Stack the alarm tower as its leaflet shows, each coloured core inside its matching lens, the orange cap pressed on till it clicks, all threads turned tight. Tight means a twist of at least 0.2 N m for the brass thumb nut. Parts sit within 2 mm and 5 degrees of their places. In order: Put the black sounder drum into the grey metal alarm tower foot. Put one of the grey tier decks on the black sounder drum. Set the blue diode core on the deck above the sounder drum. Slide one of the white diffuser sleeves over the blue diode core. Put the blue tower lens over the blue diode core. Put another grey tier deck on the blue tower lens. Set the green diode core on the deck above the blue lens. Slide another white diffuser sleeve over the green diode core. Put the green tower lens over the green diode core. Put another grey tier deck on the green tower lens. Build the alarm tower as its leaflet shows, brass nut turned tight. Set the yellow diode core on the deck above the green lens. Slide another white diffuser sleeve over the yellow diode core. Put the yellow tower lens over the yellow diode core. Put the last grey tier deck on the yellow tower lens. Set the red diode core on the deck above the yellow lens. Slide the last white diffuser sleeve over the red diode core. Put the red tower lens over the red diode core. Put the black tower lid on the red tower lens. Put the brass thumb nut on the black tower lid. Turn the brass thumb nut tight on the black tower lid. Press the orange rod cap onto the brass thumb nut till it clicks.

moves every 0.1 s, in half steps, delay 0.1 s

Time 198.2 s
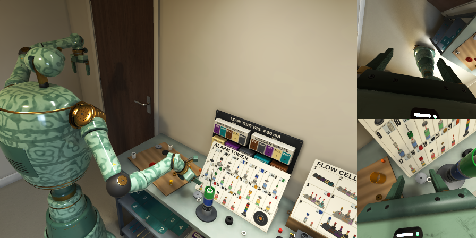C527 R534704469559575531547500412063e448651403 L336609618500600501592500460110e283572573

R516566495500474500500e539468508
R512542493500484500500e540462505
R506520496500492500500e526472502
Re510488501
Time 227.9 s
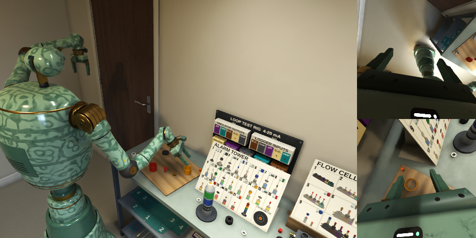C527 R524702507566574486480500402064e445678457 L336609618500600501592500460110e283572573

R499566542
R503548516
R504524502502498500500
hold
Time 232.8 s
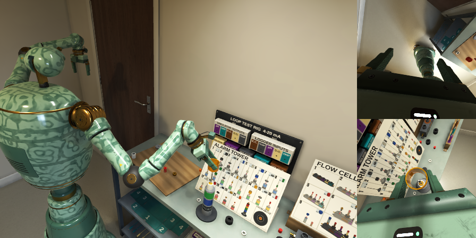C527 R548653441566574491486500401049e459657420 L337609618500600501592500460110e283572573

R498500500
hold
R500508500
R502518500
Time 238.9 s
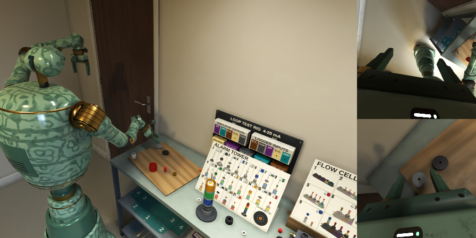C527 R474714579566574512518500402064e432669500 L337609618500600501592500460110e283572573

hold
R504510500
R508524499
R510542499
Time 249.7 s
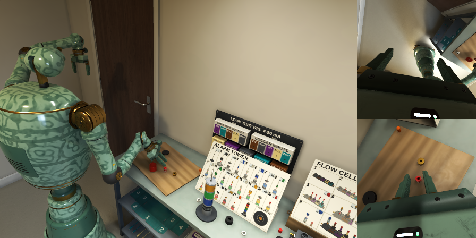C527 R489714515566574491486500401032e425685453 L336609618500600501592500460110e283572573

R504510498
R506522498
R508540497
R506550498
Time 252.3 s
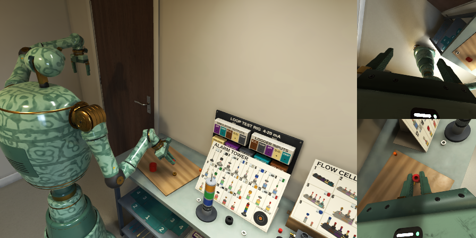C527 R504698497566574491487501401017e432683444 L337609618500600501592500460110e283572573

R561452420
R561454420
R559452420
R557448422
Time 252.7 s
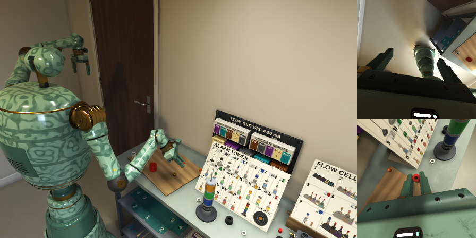C527 R517688480566574492487501401017e438678434 L336609618500600501592500460110e283572573

R555442424
R552432431
R548424437498502500500
R543418445
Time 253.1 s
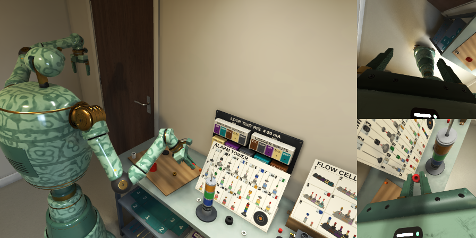C527 R529676464566574492487501401017e445672427 L336609618500600501592500460110e283572573

R539412449
R537410450e551466509
R539416447e549462507
R546444439e536464494
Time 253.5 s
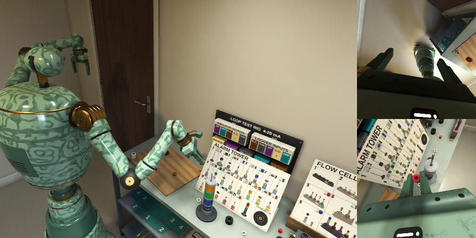C527 R537658453566575491486500401017e456665428 L336609618500600501592500460110e283572573

R550478435
R537508452
R518522473
R505520492
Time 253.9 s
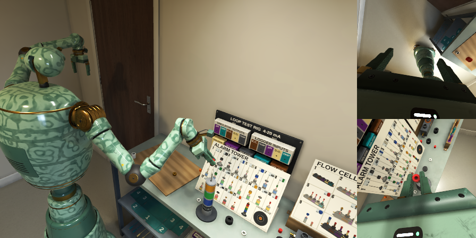C527 R547652441566575491486500401017e460659425 L337609618500600501592500460110e283572573

R500508498
hold
hold
hold
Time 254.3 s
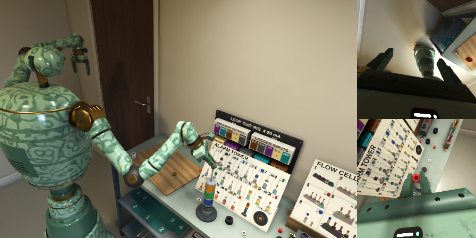C527 R547654440566574491486500401017e459660425 L337609618500600501592500460110e283572573

hold
R498500500
hold
R498500500
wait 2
R500500500
R500502500
R500508500
R500518498
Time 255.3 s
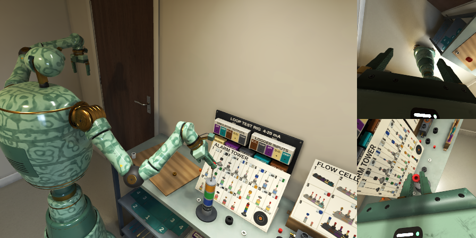C527 R547655441566574491486500401017e459660424 L337609618500600501592500460110e283572573

R500526498
R500542498
R500562500
R498568500
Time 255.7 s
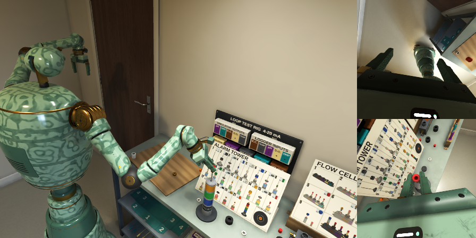C527 R547661440566574490486500401017e456662424 L336609618500600501592500460110e283572573

R498554500
R500532500
R498514498
hold
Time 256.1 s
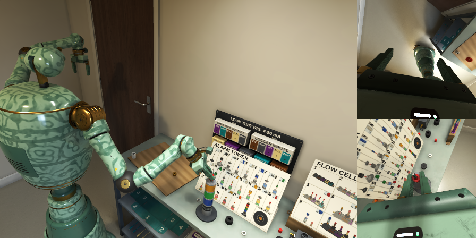C527 R547672440566574490486500401017e451665422 L337609618500600501592500460110e283572573

R500498500
Re501504508
hold
hold
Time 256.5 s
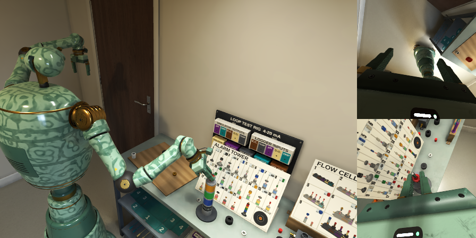C527 R547672440566574491486500401017e451666422 L336609618500600501592500460110e283572573

hold
R498502498
R498504498
hold
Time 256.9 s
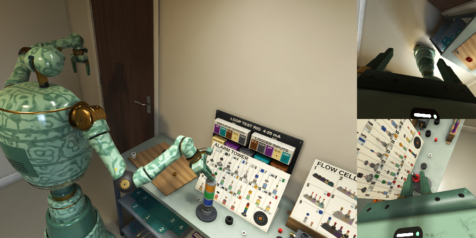C527 R547673440566574491486500401017e451666423 L337609618500600501592500460110e283572573

R500502498500500500515
hold
hold
hold
R496498500
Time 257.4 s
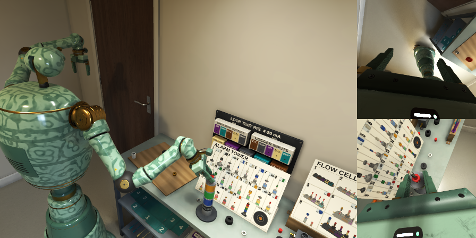C527 R547673440566574490486500401032e450666423 L336609618500600501592500460110e283572573

R484492503
R468486506
R441480512
R419476519500502500511
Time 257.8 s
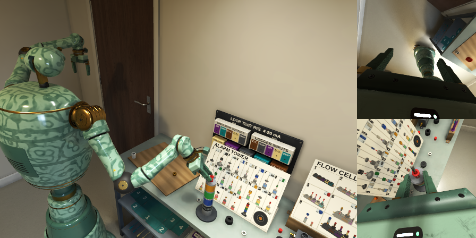C527 R543671441566574491486500401032e449667423 L337609618500600501592500460110e283572573

R412490540500506502500e459536525
R415510558500508502500e461540541
R422524571500510500500
R425528575500510500500
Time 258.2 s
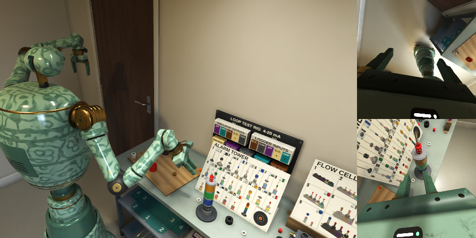C527 R525671450566574488482500402032e440674427 L336609618500600501592500460110e283572573

R425530577500510502500
R425530577500510502500
R427530577500510500500
R427530579500510500500
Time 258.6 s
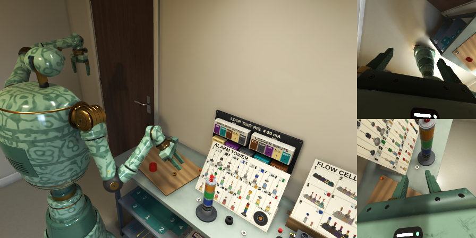C527 R509677466565574483475500403043e432681437 L336609618500600501592500460110e283572573

R427530579
R427530577502504502500
R427530575
R427530575500498502500
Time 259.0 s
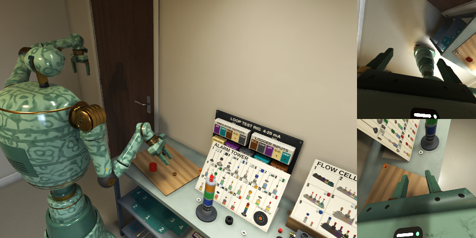C527 R494683482564574480470500405043e421685448 L336609618500600501592500460110e283572573

R427532577500494500500
R427532577500492500500
R427530577500488502500
R425530579500486502500
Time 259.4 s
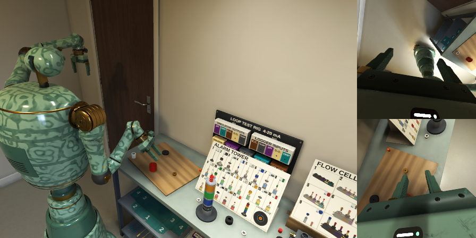C527 R478690498565574483474500403043e412687453 L336609618500600501592500460110e283572573

R427530577502484500500
R427532577502480500500
R427532577500476502500
R425532577500474502500
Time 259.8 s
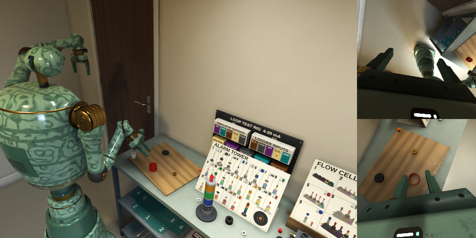C527 R463696515567574491487500401043e406687457 L336609618500600501592500460110e283572573

R425532579500472502500
R425530579500472502500e505500518
R427530579502472502500
R427532577502470502500
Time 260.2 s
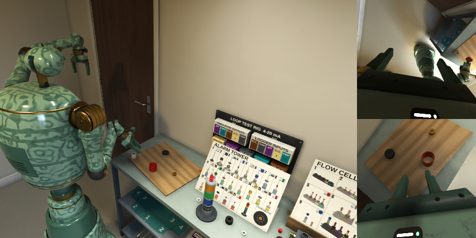C527 R447703532567574504506500400043e405686461 L336609618500600501592500460110e283572573

R433538574500472502500
R442540566500476500500
R467542542500484500500
R491536519500492502500
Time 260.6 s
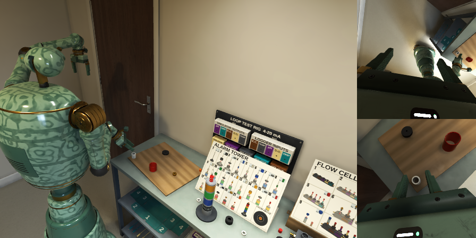C527 R433710547566574516524500403043e406686467 L336609618500600501592500460110e283572573

R504522504
R502508500
R500502500
hold
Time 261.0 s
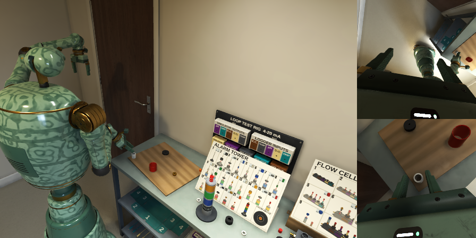C527 R433714548565574517526500403043e408686468 L337609618500600501592500460110e283572573

R502500500
R506510500
R510522499
R510538501
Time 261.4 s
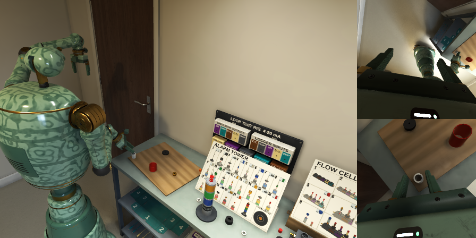C527 R434716548564575517526500403043e409686468 L336609618500600501592500460110e283572573

R508548501
R506544500
R504530498
R500518500
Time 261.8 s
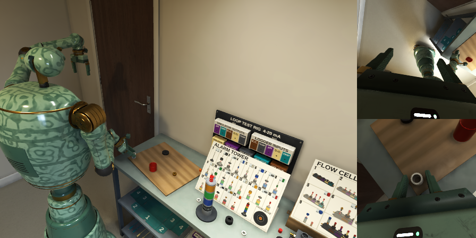C527 R436725548565574517526500403043e412686467 L336609618500600501592500460110e283572573

R498510500
hold
hold
R500500498500500500482
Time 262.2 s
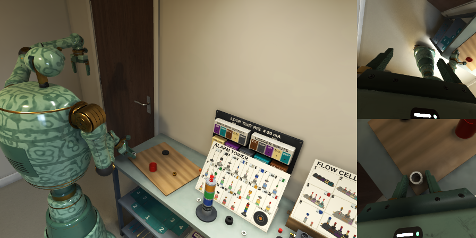C527 R436727548565574517526500403043e413686467 L336609618500600501592500460110e283572573

hold
hold
hold
R500496500
R500482500500500500496
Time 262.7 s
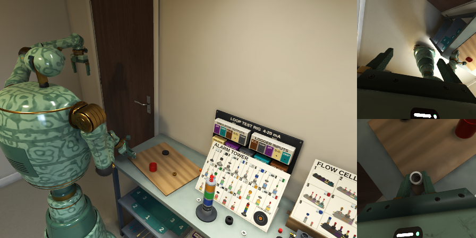C527 R436727548565574517526500403028e413686467 L336609618500600501592500460110e283572573

R500462500
R502432498
R509412491
R532420470500504500500
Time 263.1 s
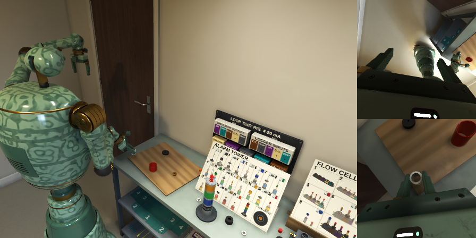C527 R436717548564575517526500403028e411686467 L336609618500600501592500460110e283572573

R557440446500508498500
R574462429500510498500e529504450
R581476421500510498500
R583480419500510500500
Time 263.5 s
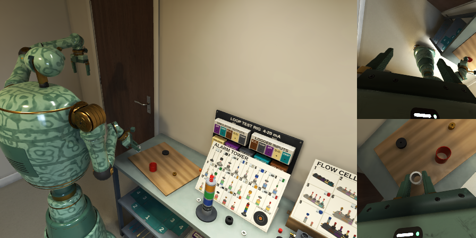C527 R448705536565574515521500402028e412687461 L336609618500600501592500460110e283572573

R583480421500510500500
R583480421498510498500
R583480421498510498500
R581476421500510500500
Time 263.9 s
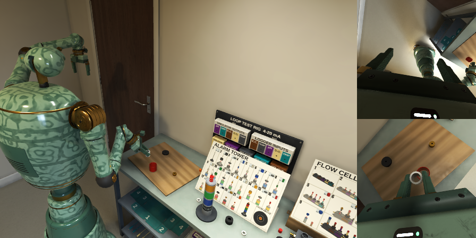C527 R465701520566574510515500401028e420686448 L336609618500600501592500460110e283572573

R579472421500510500500
R579466423500510498500
R579462423498510498500
R577460425498510500500
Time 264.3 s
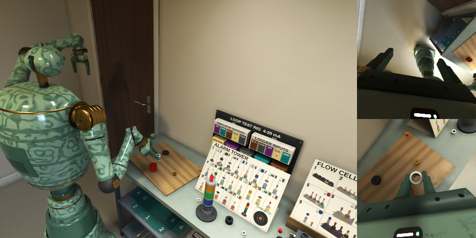C527 R482695504567574506508501400028e426682437 L336609618500600501592500460110e283572573

R575456425500510500500
R574452427500508500500
R574448427500508498500
R574444429500508498500
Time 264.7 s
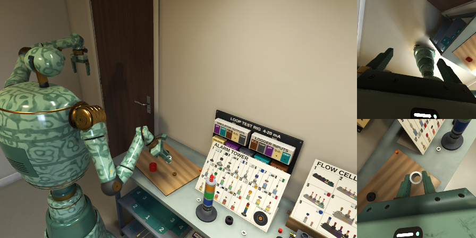C527 R498686488566575502502500400028e432679430 L336609618500600501592500460110e283572573

R572442431500510500500
R570440433498510500500
R568438434498508498500
R568436434500508498500
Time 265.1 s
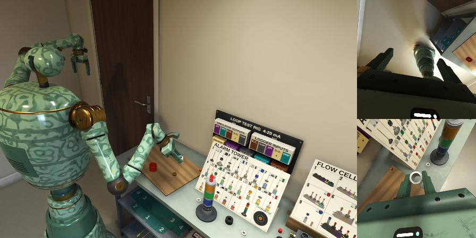C527 R513673474566575498496500400028e440675427 L336609618500600501592500460110e283572573

R568436432500508500500
R568438432500508500500
R570438433500508498500
R570438433500508498500
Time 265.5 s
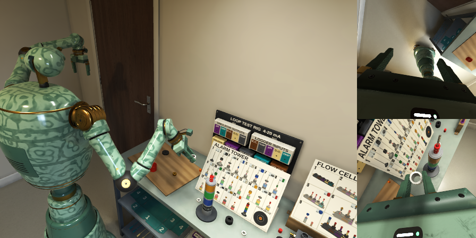C527 R528660459566575494491501400028e450668426 L337609618500600501592500460110e283572573

R570442431498508498500e546460497
R572464429498506498500e536464494
R568488434e521472487
R547512453500502498500
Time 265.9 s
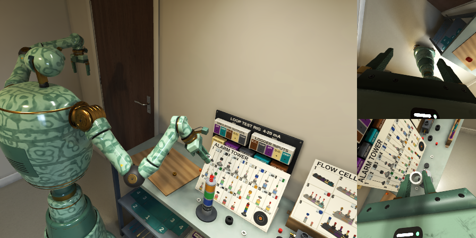C527 R543651445566575491486500401028e459660425 L336609618500600501592500460110e283572573

R523524477
R505520492
R500508498
hold
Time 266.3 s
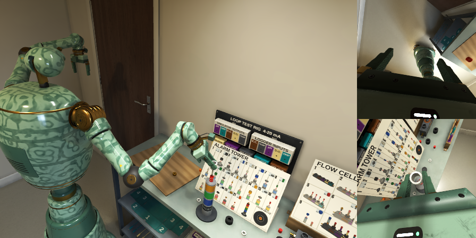C527 R547654440566574491486501401028e459659422 L336609618500600501592500460110e283572573

hold
R500512500
R500526500
R498542500
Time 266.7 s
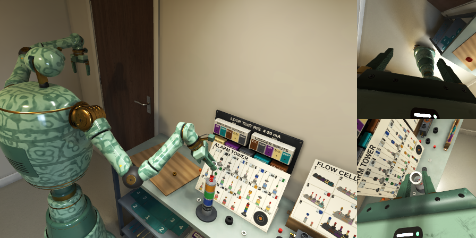C527 R547656440566574491486500401028e459659422 L337609618500600501592500460110e283572573

R498550500
R498542500
R498530498
R500526498
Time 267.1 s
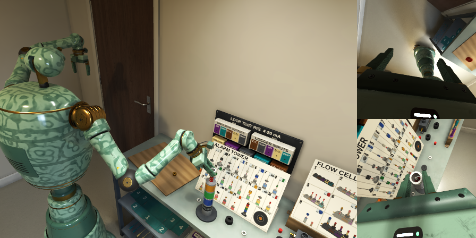C527 R547665440566574491486500401028e454662421 L337609618500600501592500460110e283572573

R500528500
R500528500
R498526500
R498516498
